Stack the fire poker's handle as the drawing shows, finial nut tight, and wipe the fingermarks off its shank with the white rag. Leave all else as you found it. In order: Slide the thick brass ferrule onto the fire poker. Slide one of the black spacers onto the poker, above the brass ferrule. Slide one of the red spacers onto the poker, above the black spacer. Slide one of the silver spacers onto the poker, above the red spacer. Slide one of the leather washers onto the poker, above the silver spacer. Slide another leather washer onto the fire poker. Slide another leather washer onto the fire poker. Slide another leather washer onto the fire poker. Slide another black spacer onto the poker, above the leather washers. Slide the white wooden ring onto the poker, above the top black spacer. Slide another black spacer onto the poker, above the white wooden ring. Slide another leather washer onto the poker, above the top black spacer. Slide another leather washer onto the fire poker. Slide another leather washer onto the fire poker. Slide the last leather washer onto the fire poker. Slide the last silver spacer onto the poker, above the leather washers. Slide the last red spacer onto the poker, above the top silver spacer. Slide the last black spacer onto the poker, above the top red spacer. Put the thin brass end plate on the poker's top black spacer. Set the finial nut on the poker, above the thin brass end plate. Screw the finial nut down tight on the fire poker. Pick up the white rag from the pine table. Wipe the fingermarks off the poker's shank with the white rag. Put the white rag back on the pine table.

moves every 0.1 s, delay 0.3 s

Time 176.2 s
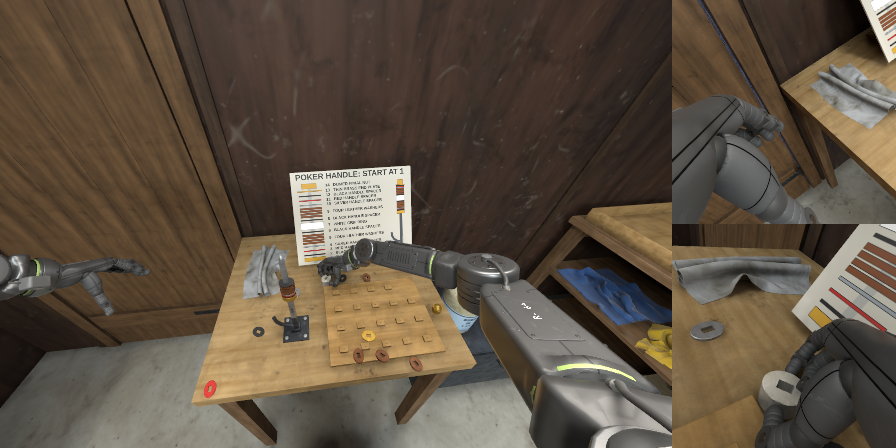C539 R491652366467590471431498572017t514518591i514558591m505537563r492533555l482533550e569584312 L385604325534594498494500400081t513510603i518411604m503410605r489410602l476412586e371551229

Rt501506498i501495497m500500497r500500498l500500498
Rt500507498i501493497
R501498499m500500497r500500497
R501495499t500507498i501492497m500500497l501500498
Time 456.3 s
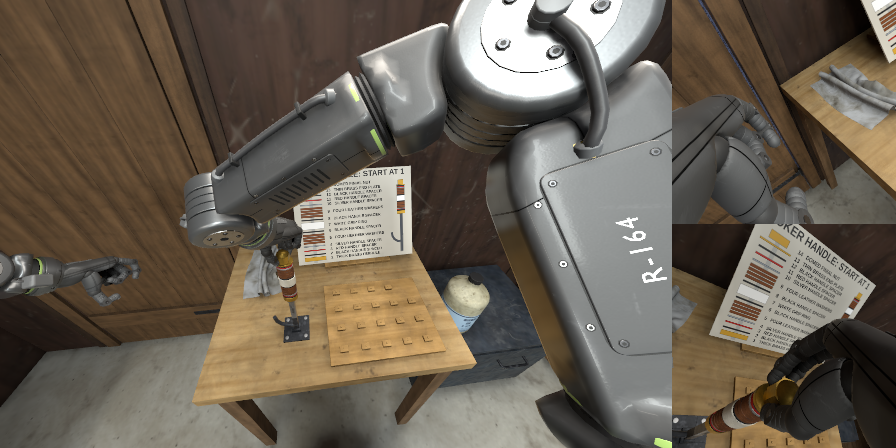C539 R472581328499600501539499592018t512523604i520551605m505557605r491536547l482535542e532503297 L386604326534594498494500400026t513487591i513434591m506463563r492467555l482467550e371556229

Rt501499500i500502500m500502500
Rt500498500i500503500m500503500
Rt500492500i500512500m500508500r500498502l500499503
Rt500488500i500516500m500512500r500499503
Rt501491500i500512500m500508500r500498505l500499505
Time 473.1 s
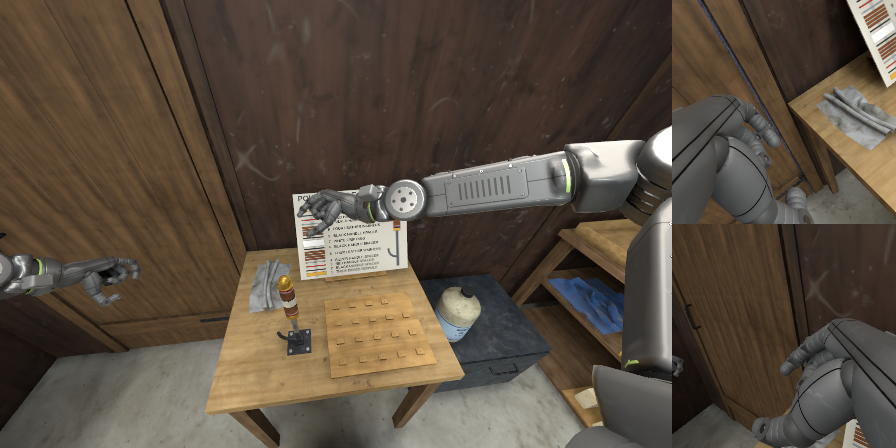C539 R488569343424560475457482588028t513511605i512568605m505536562r492534555l482533550e593525301 L386604326534594498494500400026t513487591i513434591m506463563r492467555l482467550e370556229

R641517531503506470500e536533465
R633518516498508473500e529526467
R613516504496507478500e521521474 L500499499
R584512497495506484500
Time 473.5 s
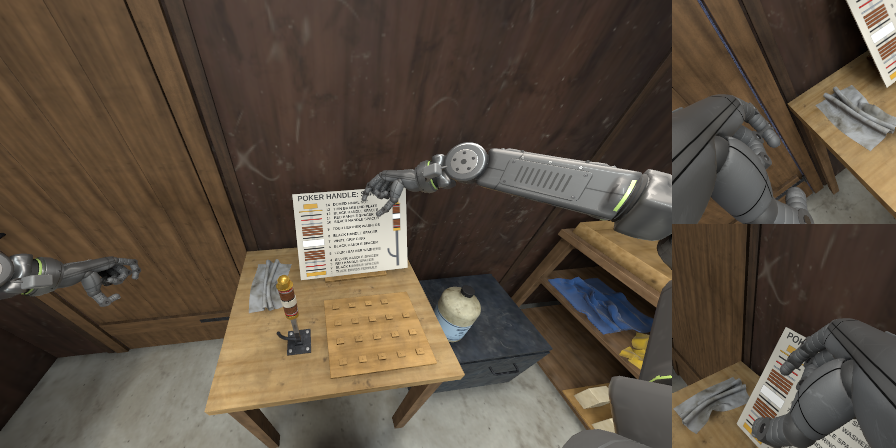C539 R527572361447584485450483585028t513511605i512568605m505536562r492534555l482533550e608539291 L386604326534594498494500400026t513487591i513434591m506463563r492467555l482467550e370556229

R551507496496504489500
R524503497
hold
hold
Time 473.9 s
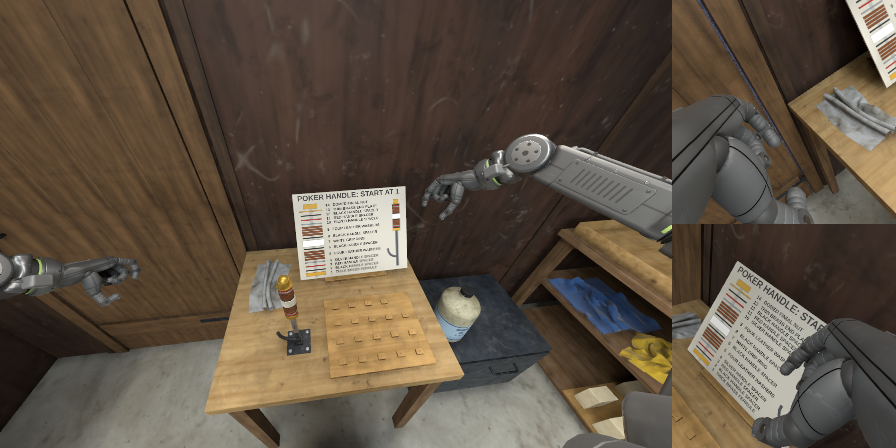C539 R562578363466593486455497589028t513511605i512568605m505536562r492534555l482533550e616547282 L385604326534594498494500400026t513487591i513434591m506463563r492467555l482467550e370556230

hold
R500499498
hold
B503498500
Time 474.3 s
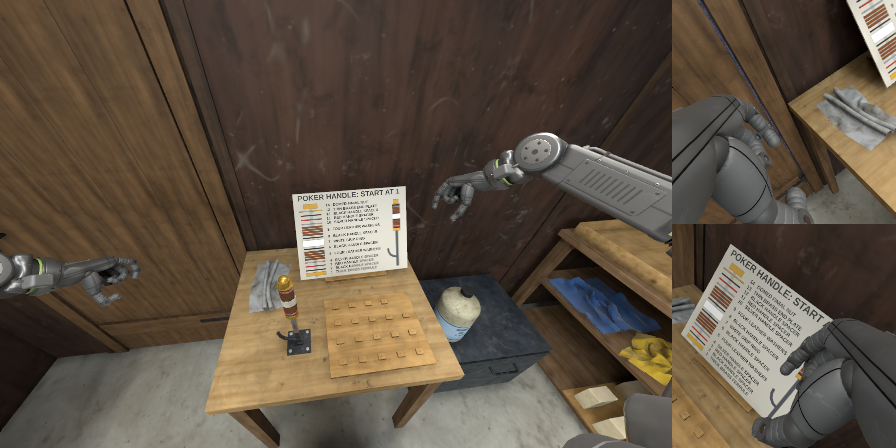C539 R567578363470594485456500590028t513511605i512568605m505536562r492534555l482533550e617547280 L385604326534594498494500400026t513487591i513434591m506463563r492467555l482467550e370556230

B512494500
B523488500
B528485500
B523488500
hold
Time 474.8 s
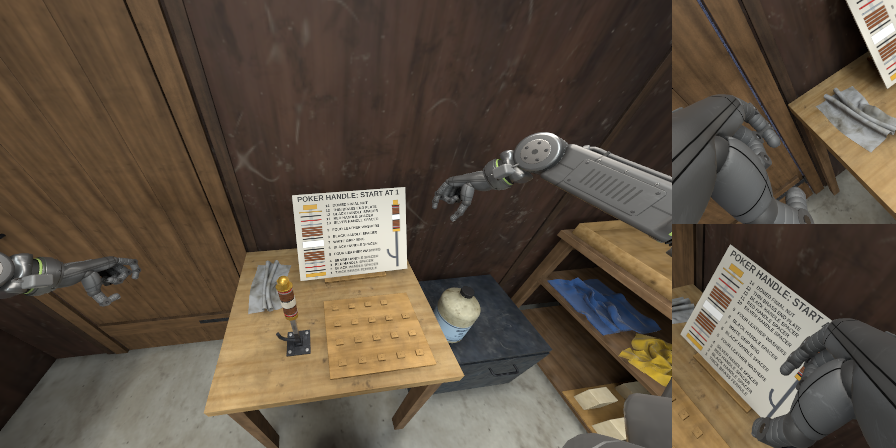C538 R567578363470594485456500590028t513511605i512568605m505536562r492534555l482533550e618548282 L385604327534594498494500400026t513487591i513434591m506463563r492467555l482467550e370556232

hold
hold
hold
hold
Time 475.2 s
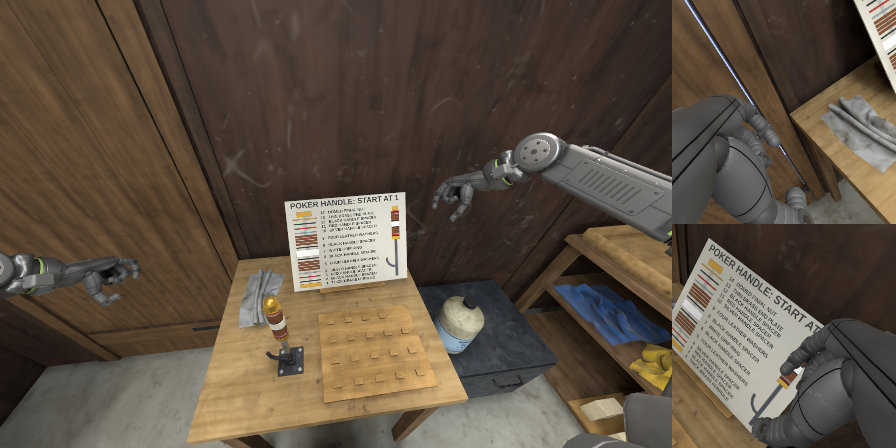C539 R566580362470594483456501590028t513511605i512568605m505536562r492534555l482533550e616547276 L385605325534594497494499400026t513487591i513434591m506463563r492467555l482467550e369555226

hold
hold
hold
hold
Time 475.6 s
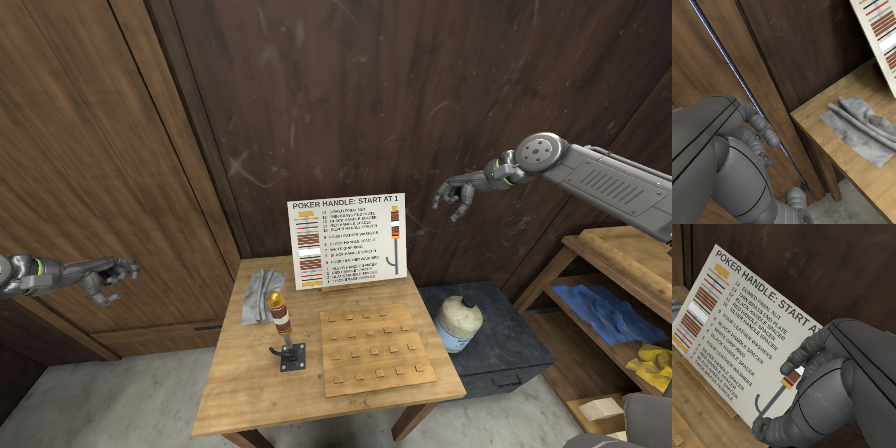C538 R567578363470594485456500590028t513511605i512568605m505536562r492534555l482533550e618548282 L386604327534594498494500400026t513487591i513434591m506463563r492467555l482467550e371556231

hold
hold
hold
hold
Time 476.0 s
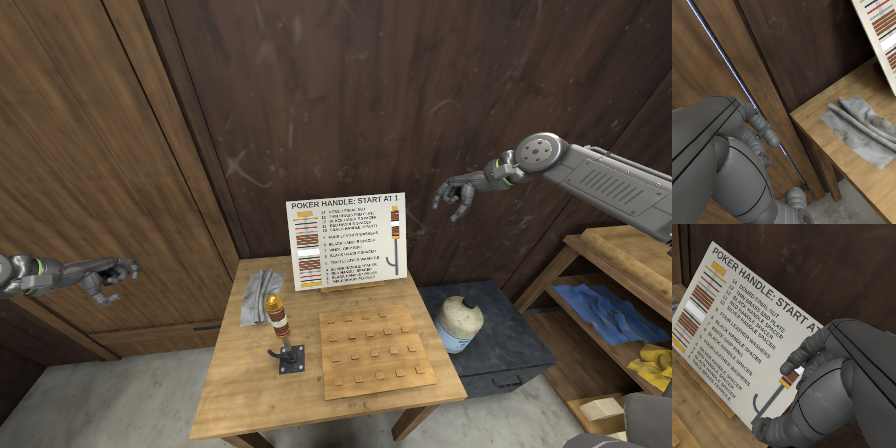C539 R566578363470594485456500590028t513511605i512568605m505536562r492534555l482533550e617547280 L385604326534594498494500400026t513487591i513434591m506463563r492467555l482467550e370556229

hold
R500500497 L500501498
R500506498e499507501 L500506498e500507501
R500514499e499514502 L500514499e500515502
